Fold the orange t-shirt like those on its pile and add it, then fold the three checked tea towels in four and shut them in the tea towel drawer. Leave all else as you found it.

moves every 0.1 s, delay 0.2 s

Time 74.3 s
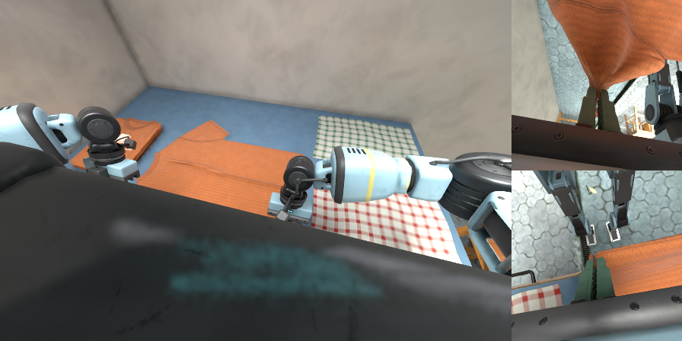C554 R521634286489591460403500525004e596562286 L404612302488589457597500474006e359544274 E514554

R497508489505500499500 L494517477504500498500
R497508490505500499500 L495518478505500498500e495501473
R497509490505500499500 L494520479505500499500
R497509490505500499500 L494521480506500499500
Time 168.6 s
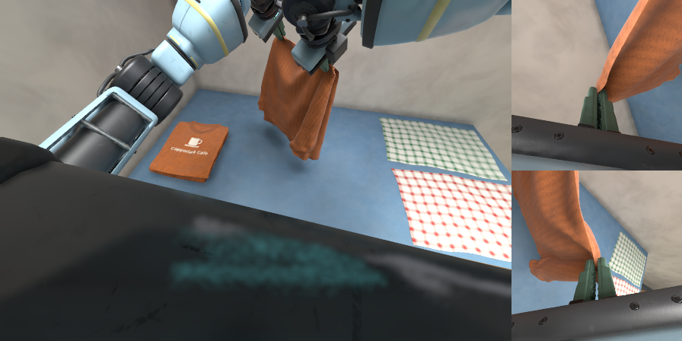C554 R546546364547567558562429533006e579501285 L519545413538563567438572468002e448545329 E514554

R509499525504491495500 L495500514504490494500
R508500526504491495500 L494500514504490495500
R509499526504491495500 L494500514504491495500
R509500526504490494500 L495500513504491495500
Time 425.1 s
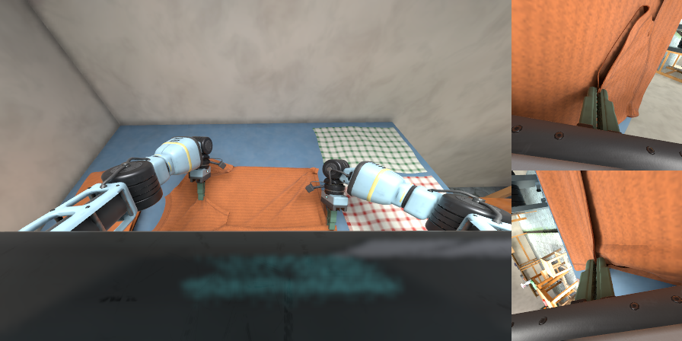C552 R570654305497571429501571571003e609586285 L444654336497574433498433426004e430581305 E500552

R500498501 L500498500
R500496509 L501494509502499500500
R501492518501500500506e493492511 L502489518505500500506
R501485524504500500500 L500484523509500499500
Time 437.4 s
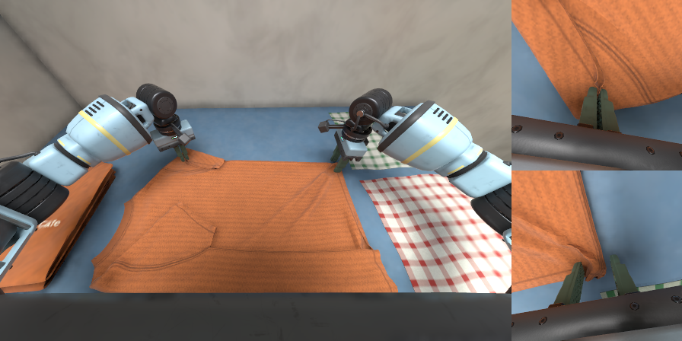C552 R569610344500600500505500600039e612563280 L437611352500600501416500446003e397563287 E500552

R500504500
R500504500
hold
R500503500500500500494
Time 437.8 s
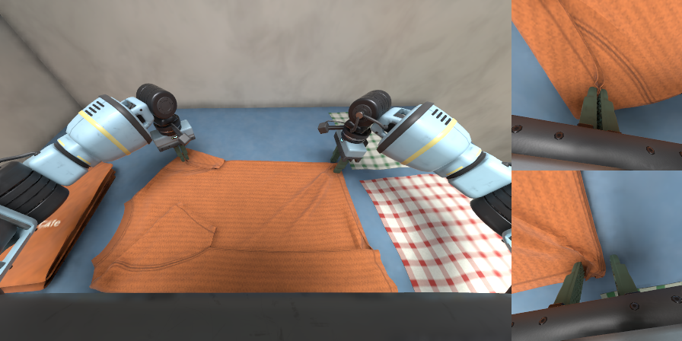C552 R569611344500600500505500600039e612564280 L437611352500600501416500446003e397563287 E500552

hold
R500503499501500500494
R500503498
R500503497500500500493
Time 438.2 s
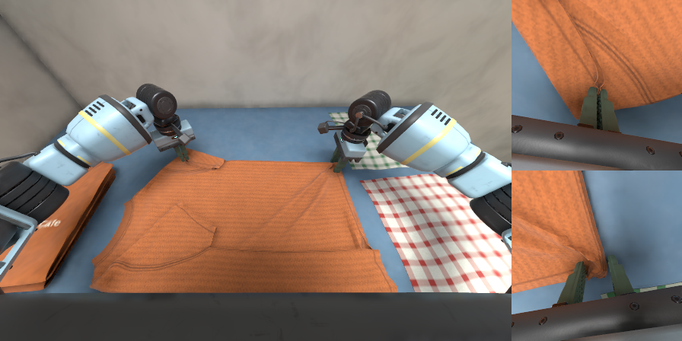C551 R569611343500600500505500600028e612564280 L437611352500600501416500446003e397563287 E500552

R500503496
R500503497500500500496
R500503497
R500503497500500500495
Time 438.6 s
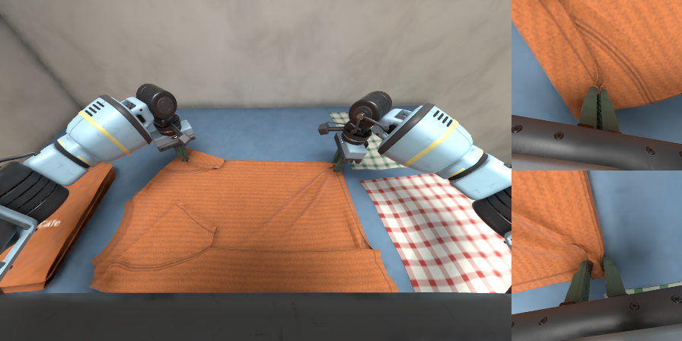C552 R569611342500600500505500600017e612564280 L437611352500600501416500446003e397563287 E500552

R500503496
R500503497500500501488
R500503496
R500503496
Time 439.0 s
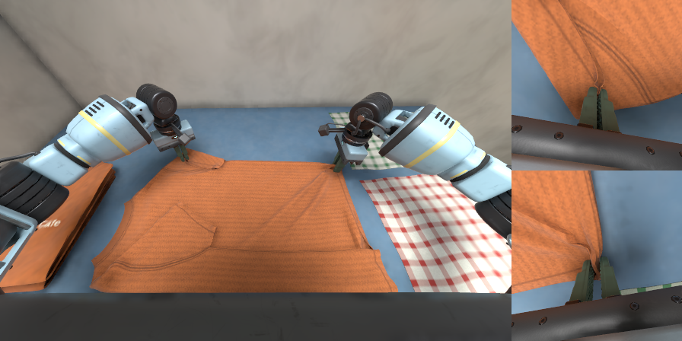C552 R569611341500600501505499600006e613564279 L437611352500600501416500446003e397563287 E500552

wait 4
R500504499
hold
hold
R501503499 L501495502500497500500
R501502499499499499500 L502489503499492500500
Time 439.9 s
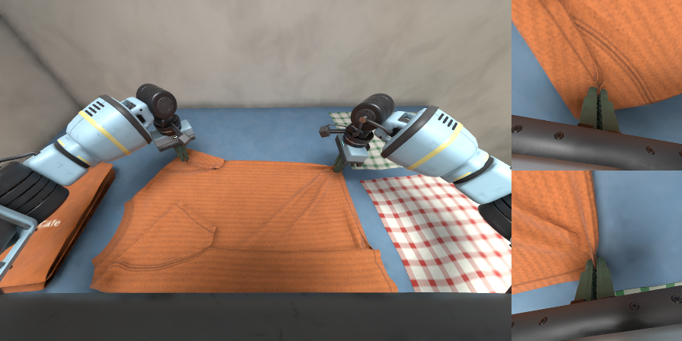C552 R569611340499600501505499600003e614564278 L437611352500600501416500446003e397563287 E500552

R501500500 L504484506499488500500
R501499500 L505483507500486500500
R501499500 L506484509500485500500
R500498500 L506486510500485500500e510489508
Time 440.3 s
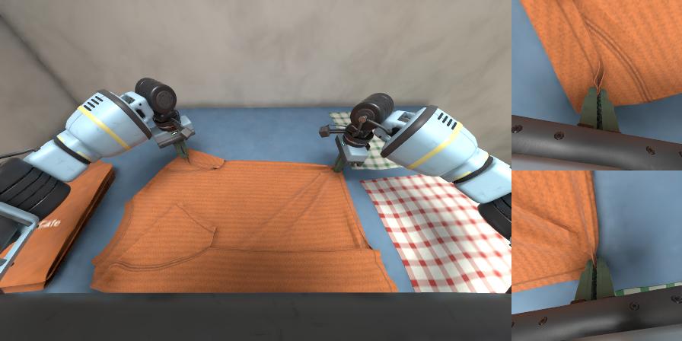C552 R569611340500600500504500600003e614564278 L437607354500600499422500438003e399562288 E500552

L506487511500485501500
R500498500 L505489511500484501500
L506492510500484500500
R501499500 L506493511500484500500
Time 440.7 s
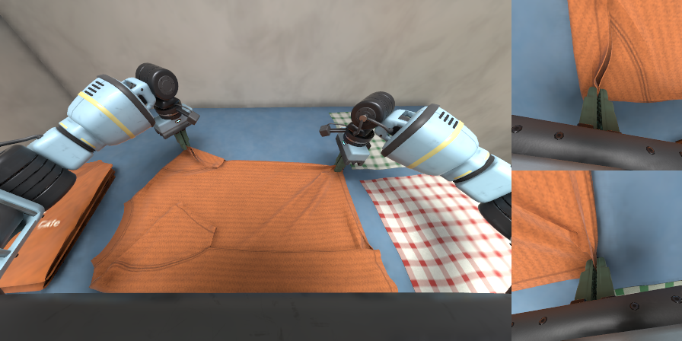C552 R569610339500600500504500600003e614564278 L440601358500600500437499422003e403557292 E500552

R501499500 L506494511501485500500
R501498500 L506495511501485500500
R500498500 L506497511500485500500
R500498499 L507498511500485500500
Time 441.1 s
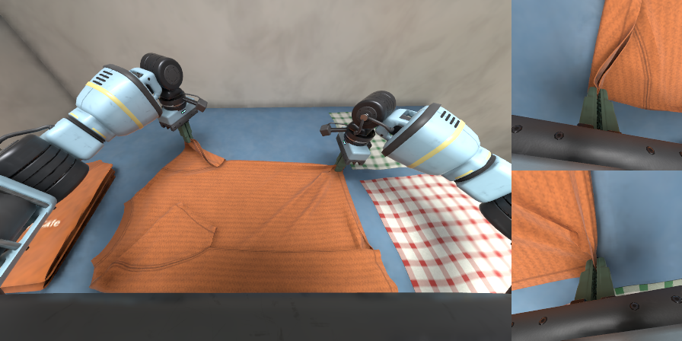C552 R569610339500600500504500600003e614563278 L442598362500600500457500410003e409555295 E500552

R500497499 L507498509500484500500
R500496498 L505497506501485500500
R500495495501499500500 L503493499502488500500
R499493492503499500500 L501488491503491500500
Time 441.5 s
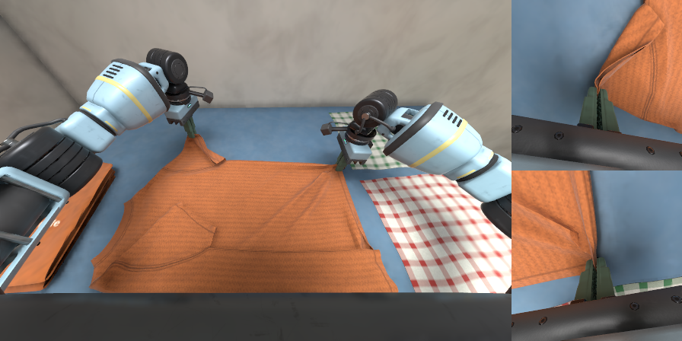C552 R569609339500600500504500600003e614563278 L445596367500600499479499402003e416553297 E500552

R499490489504499500500 L499483482504494500500
R499488488504499500500 L499479477504495500500
R499489488503499500500 L499478476503496500500e474497490
R499492490502500500500 L500479478503498499500e474487491
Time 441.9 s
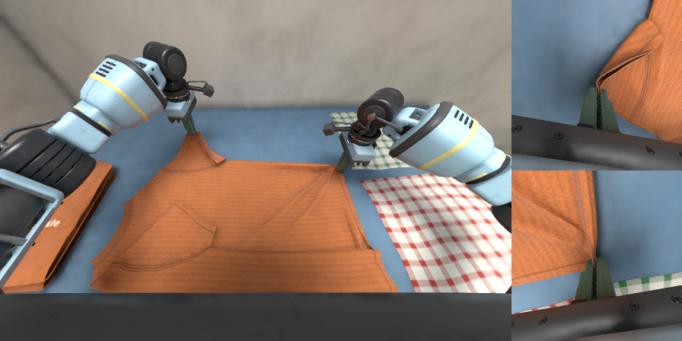C552 R569606336500600504503496600003e617562276 L446592363500600504494504400003e411554295 E500552

R500493491502500500500 L499481478502500499500e475482491
R500493492502500500500 L499481478502500500500e477480491
R500493492503500500500 L500481478502500500500e480482491
R500494492503500500500 L500482478502500500500e482485491
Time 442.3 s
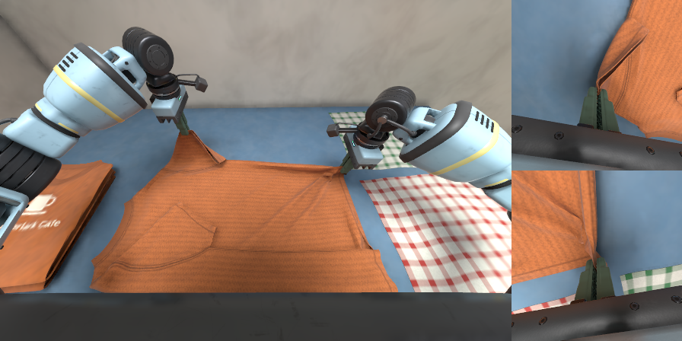C552 R569602332500600508502492600003e621561273 L445583354500600509497509400003e399550291 E500552

R500494492503500500500 L499482478502500500500e484484491
R500494491502500500500 L499484477502500500500e484486490
R500493491503500500500 L499483477503500499500e485489490
R500494491 L499484476502500499500e487488491
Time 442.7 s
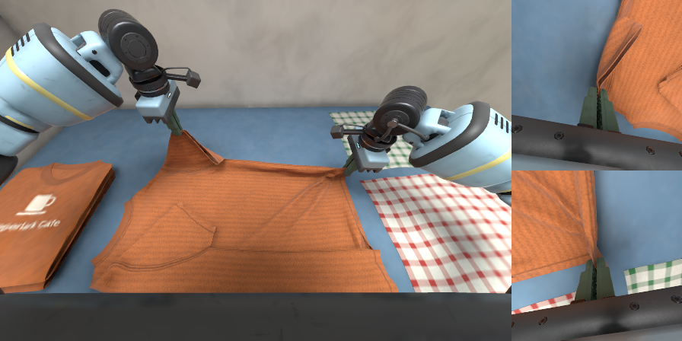C552 R569599328501599512502488599003e623560271 L445575344500599512497512401003e391543288 E500552

R500493491503500500500 L499482476502500500500e487483490
R500493491503500500500 L500482476503500500500e488486490
R500494491503500500500 L500482476503500500500e490490491
R500495491503500500500 L499485476502500500500e490493491
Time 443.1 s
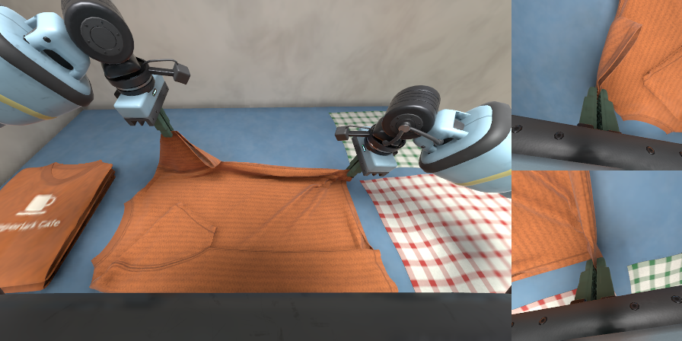C552 R569596324501599516502484599003e626559268 L445568333500599516497516401003e385537283 E500552

R500498491504500500500 L499494477503500500500
R499501491505500500500 L499502478504500499500
R500503493505500500500 L500507483505500499500
R500503496504500500500 L500509488504500500500
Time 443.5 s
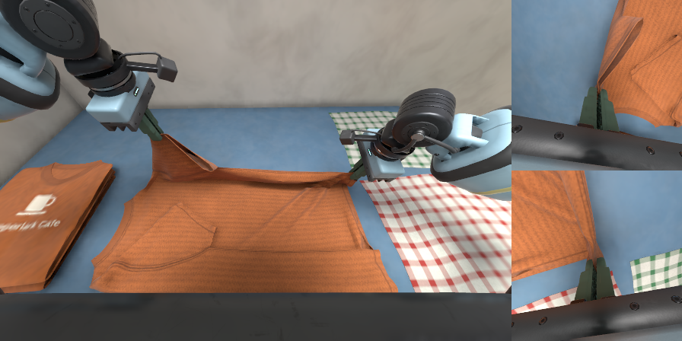C552 R568594320501598521502479598003e628558265 L445562323500598521498521402003e380534279 E500552

R500502498 L500507494
hold
hold
hold
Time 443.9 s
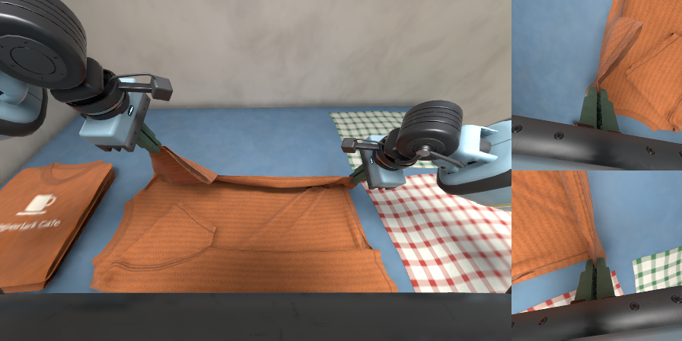C552 R568595318501596526502474596003e630558262 L444565318500596527498527404003e377536276 E500552

hold
hold
hold
hold
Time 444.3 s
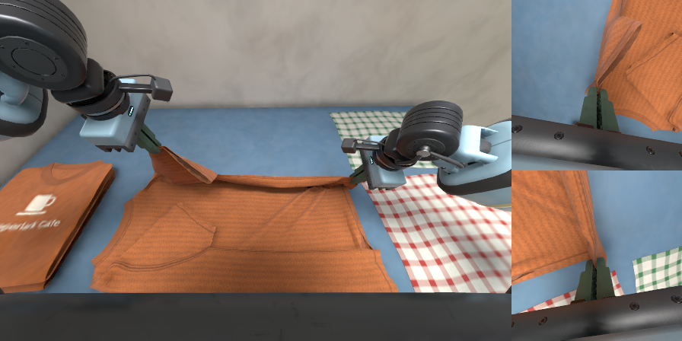C552 R568595318501597526502474596003e630558262 L444565318500596526498526404003e377536276 E500552

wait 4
R500500501
R500500502 L500500501 B499500500
R500500503 L500500502 B498500500
R500500503 L500500503 B496500500
R500500504 L500500505 B495500500
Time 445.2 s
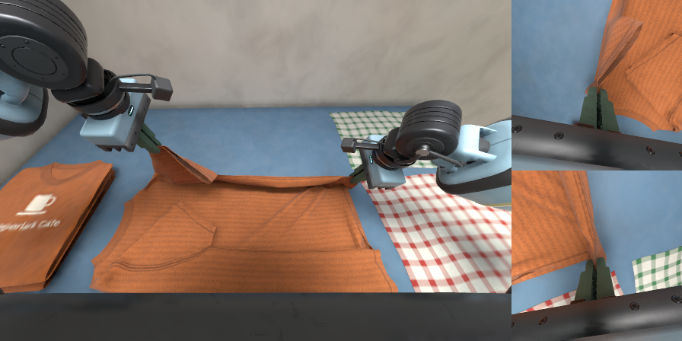C552 R568595318501597526502474597003e630558262 L444565318500596526498526404003e377536276 E500552

R500500506 L500500506 B494500500
R500500508 L500500508 B492500500
R500500509 L500500509 B491500500
R500500509 L500500509 B490500500
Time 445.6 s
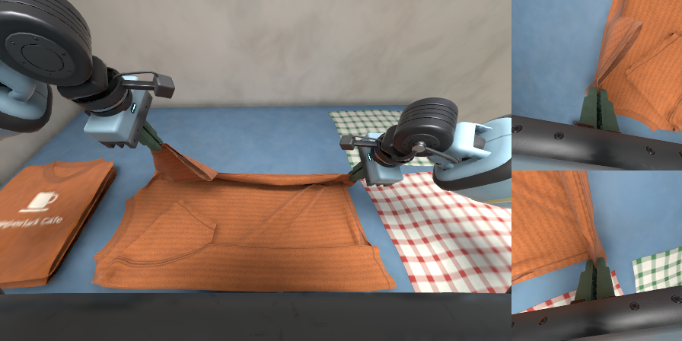C552 R568595321501597526502474597003e629559264 L444565320500596526498526404003e377536277 E500552

R500500511 L500500511 B489500500
R500500513 L500500512 B488500500
R500499513 L500500513 B487500500
R499499513 L500500514 B486500500
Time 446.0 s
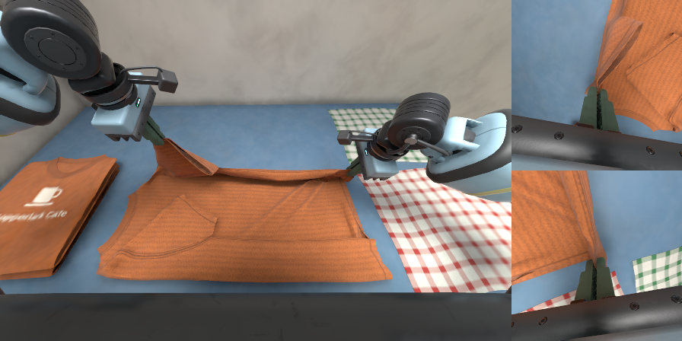C552 R568595325501597526502474597003e628559266 L444565325500596526498526404003e379536278 E500552

R500500514 L500500514 B485500500
R500500515 L500500515 B485500500
R500500516 L500500516 B484500500
R500500517 L500500516 B484500500
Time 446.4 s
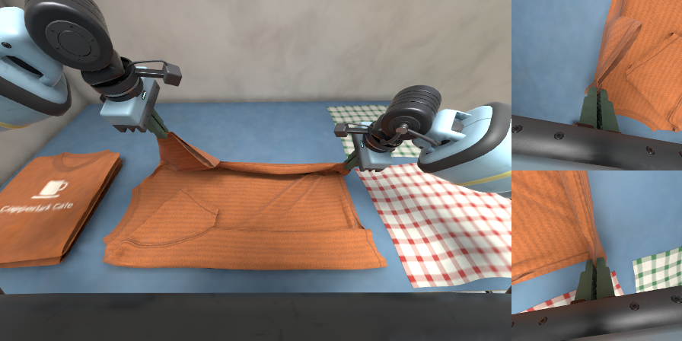C552 R568595331501597526502474597003e625559269 L445565331501597526498526404003e381537281 E500552

R500500517 L500500516 B483500500
R500500517 L499500517e505496504 B483500500
R499500516 L499500517 B483500500
R500500516 L500499517 B483500500
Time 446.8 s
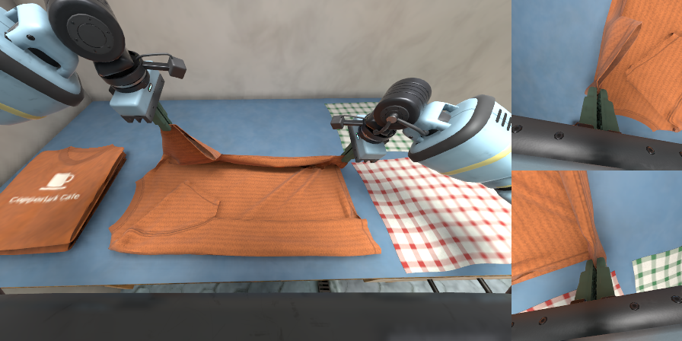C552 R568595338501597526502474597003e622560273 L445565338501597526498526404003e384537283 E500552

R500500517 L500500517 B483500500
R500500517 L500500516 B483500500
R499500516 L500500516 B484500500
R500500515 L500500516 B484500500
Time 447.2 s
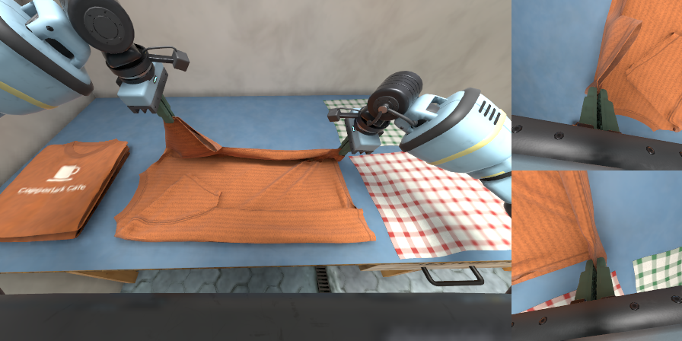C552 R568595345501597526502474597003e619559277 L444565345501596526498526404003e387535285 E500552

R500500515 L500500515 B485500500
R500500515 L500500514 B485500500
R500500514501500499500 L500500514 B486499500
R499500513 L500500513 B487499500
